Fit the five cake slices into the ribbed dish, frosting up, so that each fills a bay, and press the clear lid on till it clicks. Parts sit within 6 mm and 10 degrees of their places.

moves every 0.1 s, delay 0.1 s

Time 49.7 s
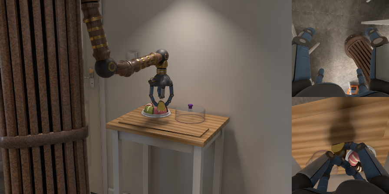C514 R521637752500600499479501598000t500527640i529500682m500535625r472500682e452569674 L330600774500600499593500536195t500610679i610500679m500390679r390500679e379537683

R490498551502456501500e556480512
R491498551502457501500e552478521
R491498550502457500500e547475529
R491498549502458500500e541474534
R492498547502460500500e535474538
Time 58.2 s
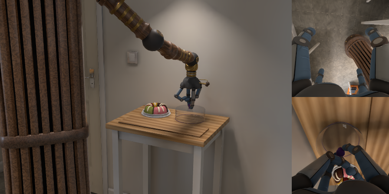C514 R567644764500600500401500484000t500527640i522500684m500535626r479500683e507538685 L330600774500600499593500536195t500610679i610500679m500390679r390500679e379537683

R500475498
R498465499
R489459504e504497493
R477460510e501500495
R461474519e496505503
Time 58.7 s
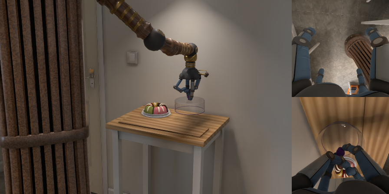C514 R564628766501600501401501484000t500526640i522500684m500534625r479500683e509537679 L330600774500600499593500536195t500610679i610500679m500390679r390500679e379537683

R450490526e490510510
R445499530e488512515
R445500529e488511517
R447499527500500501500e489510518
R448498525e489509519
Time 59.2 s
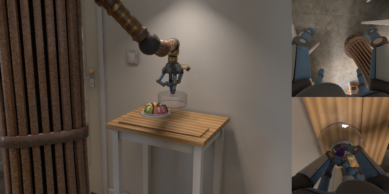C514 R537624781500600500401500484000t500527640i522500684m500535626r479500683e503542681 L330600774500600499593500536195t500610679i610500679m500390679r390500679e379537683

R455498522e490507518
R461500519
R472502514
R481503509
R489503504
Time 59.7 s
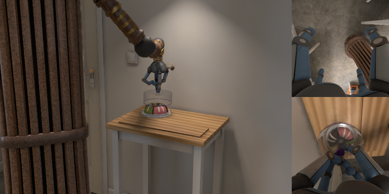C514 R517624792500600500401500484000t500526640i522500684m500534625r479500683e498546688 L330600774500600499593500536195t500610679i610500679m500390679r390500679e379537682

R495501501
hold
hold
R499498498
hold
